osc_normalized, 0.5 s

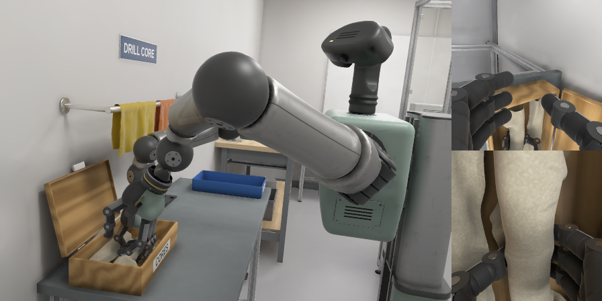R 629 6 27, 6 0 -100, -99 -10 -6, 24, tips 0 -20 143, 23 22 146, 0 22 146, -23 20 146. L 548 254 180, 50 1 -87, 87 3 50, 31, tips 0 25 145, 23 -23 147, 0 -23 146, -23 -23 146. Base. Camera 161 1002 534, 21 -96 -17, -97 -23 7

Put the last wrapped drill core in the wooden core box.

[-0.003, 0.001, -0.009, 0.000, 0.000, 0.000, 0.17, 0.000, -0.285, 0.098, 0.000, 0.195, 0.038, 0.000, 0.198, 0.037, 0.000, 0.195, 0.034, 0.000, 0.000, 0.000, 0.000, 0.000, 0.000, 0.51, 0.000, 0.000, 0.000, 0.000, 0.000, 0.000, 0.000, 0.000, 0.000, 0.000, 0.000, 0.000, 0.000, 0.000, 0.000]
